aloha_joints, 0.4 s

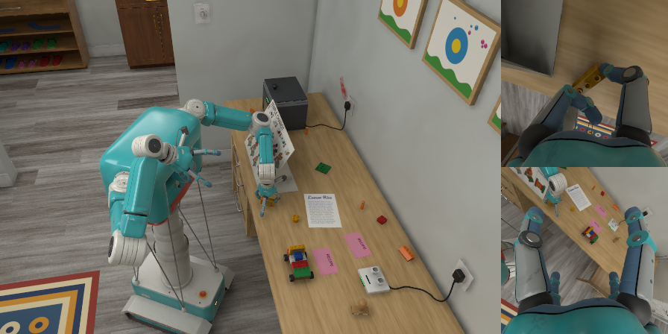R joints 88 73 -11 127 -68 93 -37, 315 -181 533, 51 55 -67, 62 -77 -16, 126, tips 0 -73 123, 72 0 123, 0 72 123, -72 0 123. L joints 61 44 -70 103 -113 95 73, 424 214 39, -1 20 -98, 100 5 0, 59, tips 0 36 124, -17 0 79, 0 -36 124, -96 0 109. Torso joints 411. Base. Camera 787 -1057 1412, -25 70 -67, 94 34 1
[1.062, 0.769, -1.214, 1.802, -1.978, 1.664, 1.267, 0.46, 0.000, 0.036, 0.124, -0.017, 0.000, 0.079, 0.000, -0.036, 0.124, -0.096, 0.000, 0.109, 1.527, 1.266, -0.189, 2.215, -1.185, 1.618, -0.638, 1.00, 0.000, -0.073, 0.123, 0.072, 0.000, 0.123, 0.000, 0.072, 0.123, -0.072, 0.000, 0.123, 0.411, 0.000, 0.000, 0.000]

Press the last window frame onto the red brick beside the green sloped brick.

[1.116, 0.671, -1.210, 1.736, -1.959, 1.702, 1.297, 0.35, 0.000, 0.026, 0.121, -0.017, 0.000, 0.080, 0.000, -0.022, 0.120, -0.098, 0.000, 0.107, 1.528, 1.265, -0.190, 2.215, -1.185, 1.618, -0.638, 1.00, 0.000, -0.073, 0.123, 0.072, 0.000, 0.123, 0.000, 0.072, 0.123, -0.072, 0.000, 0.123, 0.411, 0.000, 0.000, 0.000]
